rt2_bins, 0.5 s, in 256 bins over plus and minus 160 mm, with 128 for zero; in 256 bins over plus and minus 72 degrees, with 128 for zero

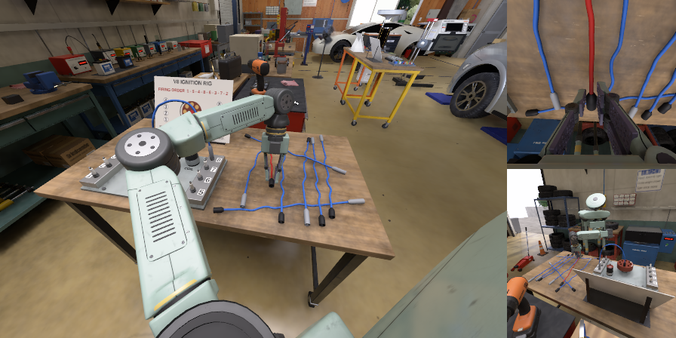R 585 -308 931, -22 15 -96, -57 -82 0, 18. Base. Head -29 41. Camera 230 -40 1351, 66 -36 -66, -48 -88 0

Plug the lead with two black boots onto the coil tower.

0 154 129 158 113 101 124 255 128 128 128 128 128
